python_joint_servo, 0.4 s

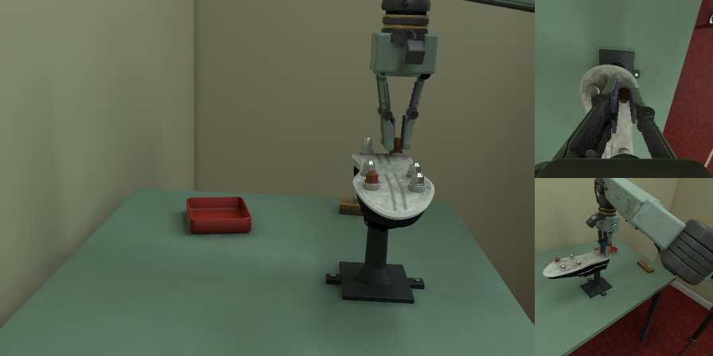R joints -71 114 75 100 63 99 -108, 671 124 218, 0 0 -100, -96 28 0, 13. Torso joints 618. Base. Camera 1123 998 399, -27 -93 -25, -96 28 3
arm.servo_j([-1.245, 1.994, 1.315, 1.751, 1.104, 1.728, -1.887])
arm.gripper.move(0.013)
torso.move(0.618)
base.move(0.000, 0.000, 0.000)

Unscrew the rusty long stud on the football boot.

arm.servo_j([-1.254, 2.044, 1.353, 1.745, 1.069, 1.682, -2.706])
arm.gripper.move(0.000)
